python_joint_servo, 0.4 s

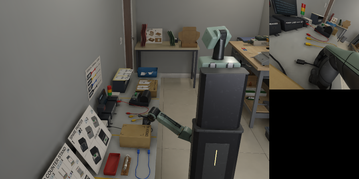R joints -71 3 115 -27 -89 65, 319 450 0, -3 27 -96, 100 8 0, 6, tips 22 38 129, 24 74 131, 8 52 88, -14 49 80. Torso joints 576. Base. Camera -1290 318 1059, 91 11 -40, 10 -99 -3
arm.servo_j([-1.239, 0.057, 2.010, -0.479, -1.548, 1.133])
arm.gripper.move(0.006)
arm.move_thumb(0.022, 0.038, 0.129)
arm.move_index(0.024, 0.074, 0.131)
arm.move_middle(0.008, 0.052, 0.088)
arm.move_ring(-0.014, 0.049, 0.080)
torso.move(0.576)
base.move(0.000, 0.000, 0.000)

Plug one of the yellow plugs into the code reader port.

arm.servo_j([-1.235, 0.060, 2.048, -0.477, -1.584, 1.110])
arm.gripper.move(0.010)
arm.move_thumb(0.022, 0.034, 0.129)
arm.move_index(0.023, 0.079, 0.131)
arm.move_middle(0.008, 0.052, 0.090)
